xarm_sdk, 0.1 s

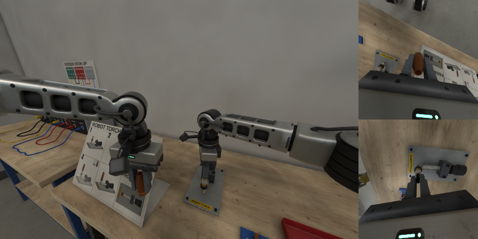R 509 5 139, 0 0 -100, 99 12 0, 10. L 349 169 208, 0 0 -100, 0 100 0, 25. Base. Camera 131 20 479, 92 20 -34, 21 -98 0
right.set_servo_cartesian([509.1, 4.6, 139.2, 179.7, 0.0, 97.0])
right.set_gripper_position(78)
left.set_servo_cartesian([349.2, 169.1, 208.3, 179.7, -0.1, -179.9])
left.set_gripper_position(195)
base.move(0.0, 0.0, 0.0)

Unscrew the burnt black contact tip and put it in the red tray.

right.set_servo_cartesian([508.4, 3.4, 140.2, 179.7, 0.0, 125.5])
right.set_gripper_position(3)
left.set_servo_cartesian([349.0, 168.9, 208.6, 179.8, 0.0, -180.0])
left.set_gripper_position(0)
base.move(-0.2, 0.0, 0.0)
